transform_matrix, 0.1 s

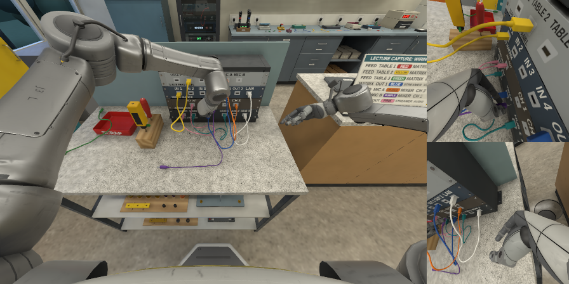R 623 -323 998, -31 85 -43, 81 0 -59, 14, tips 15 29 134, 16 72 136, 7 47 80, -11 43 71. L 728 3 992, 62 -39 -68, 0 -87 50, 2, tips 16 -36 135, 18 -58 135, 7 -49 67, -11 -46 60. Base. Head 0 48. Camera 135 -3 1411, 67 0 -75, 0 -100 0
right matrix: 0.498 0.809 -0.311 0.623 0.530 0.000 0.848 -0.323 0.687 -0.587 -0.429 0.998; gripper: 0.014; thumb: 0.015 0.029 0.134; index: 0.016 0.072 0.136; middle: 0.007 0.047 0.080; ring: -0.011 0.043 0.071
left matrix: 0.787 -0.001 0.617 0.728 0.307 -0.867 -0.392 0.003 0.536 0.497 -0.682 0.992; gripper: 0.002; thumb: 0.016 -0.036 0.135; index: 0.018 -0.058 0.135; middle: 0.007 -0.049 0.067; ring: -0.011 -0.046 0.060
base: 0.000 0.000 0.000
head: 0.001 0.836

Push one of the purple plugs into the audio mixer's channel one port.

right matrix: 0.498 0.809 -0.311 0.623 0.530 0.000 0.848 -0.323 0.686 -0.588 -0.428 0.998; index: 0.016 0.072 0.135; middle: 0.007 0.047 0.079
left matrix: 0.782 0.015 0.623 0.731 0.320 -0.868 -0.380 0.004 0.535 0.497 -0.683 0.991; gripper: 0.000; thumb: 0.022 -0.052 0.130; index: 0.021 -0.042 0.129; middle: 0.007 -0.049 0.068
head: 0.001 0.833
